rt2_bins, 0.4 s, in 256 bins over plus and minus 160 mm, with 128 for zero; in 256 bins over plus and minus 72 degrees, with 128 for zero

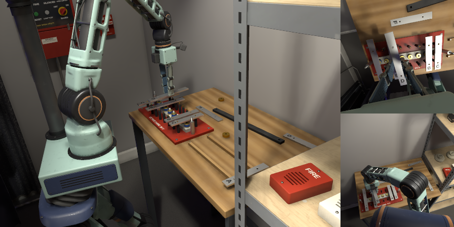R 354 298 123, 0 -1 -100, 30 -95 1, 24. Base. Camera 109 -840 577, 19 88 -44, 96 -25 -10

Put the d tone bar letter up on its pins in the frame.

0 112 163 106 128 129 120 225 128 128 128
